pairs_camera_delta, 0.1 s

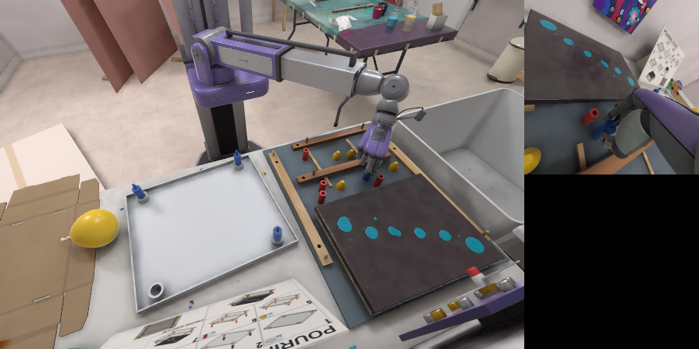R 335 -21 756, 3 65 76, -44 70 -57, 17, tips 15 30 122, 24 62 123, 6 63 123, -9 31 77, -18 32 69. Base. Camera 639, -3 -64 -76

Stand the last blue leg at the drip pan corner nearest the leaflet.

position x=+1 y=+0 z=+1 rotation rx=+0.5 ry=-0.2 rz=+0.2 grip=-16 thumb thumb_x=+2 thumb_y=+17 thumb_z=-6 index index_x=-2 index_y=-8 index_z=-2 middle middle_x=-1 middle_y=-7 middle_z=-4 ring ring_x=+0 ring_y=+0 ring_z=-3 little little_x=+2 little_y=-1 little_z=-3 | base forward=+0 left=+0 turn_left=+0.0
